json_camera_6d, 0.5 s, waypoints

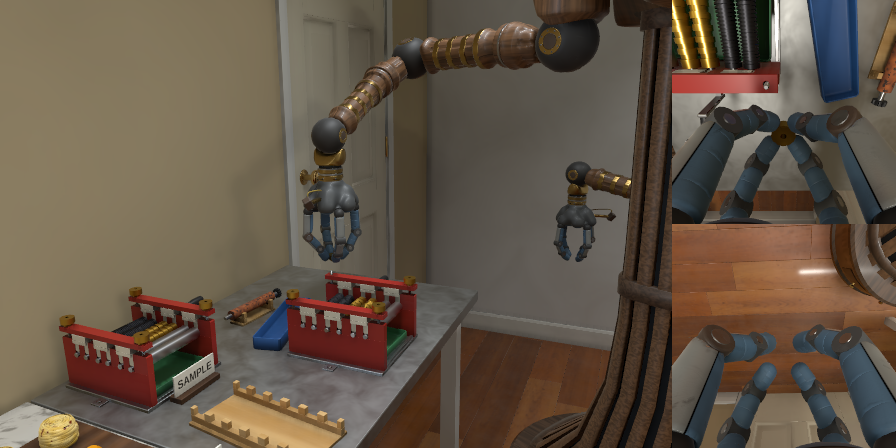R 820 106 1959, 4 97 24, -96 10 -25, 31, tips 0 -25 178, 26 0 179, 0 26 178, -26 0 179. L -7 71 1371, 3 97 23, -95 10 -29, 20, tips 0 19 178, 20 0 179, 0 -20 178, -19 0 178. Base. Camera 1309, -3 -97 -23
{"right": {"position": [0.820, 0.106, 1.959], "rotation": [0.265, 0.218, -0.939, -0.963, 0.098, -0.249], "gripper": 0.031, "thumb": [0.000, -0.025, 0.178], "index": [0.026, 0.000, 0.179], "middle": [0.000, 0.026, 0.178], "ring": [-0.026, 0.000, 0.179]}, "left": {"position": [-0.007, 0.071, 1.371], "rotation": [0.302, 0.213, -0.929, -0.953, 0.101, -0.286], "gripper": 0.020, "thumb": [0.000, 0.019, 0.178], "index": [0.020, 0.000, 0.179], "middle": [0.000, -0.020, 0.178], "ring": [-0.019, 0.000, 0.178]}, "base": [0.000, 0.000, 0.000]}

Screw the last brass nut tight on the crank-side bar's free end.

{"right": {"position": [0.820, 0.106, 1.958], "rotation": [0.265, 0.218, -0.939, -0.963, 0.099, -0.249], "gripper": 0.031, "thumb": [0.000, -0.026, 0.178], "index": [0.027, 0.000, 0.179], "middle": [0.000, 0.025, 0.178], "ring": [-0.026, 0.000, 0.179]}, "left": {"position": [-0.012, 0.066, 1.317], "rotation": [0.653, 0.150, -0.742, -0.756, 0.173, -0.631], "gripper": 0.006, "thumb": [0.000, 0.010, 0.173], "index": [0.005, -0.001, 0.171], "middle": [0.000, -0.008, 0.172], "ring": [-0.006, 0.001, 0.170]}, "base": [0.000, 0.001, 0.000]}
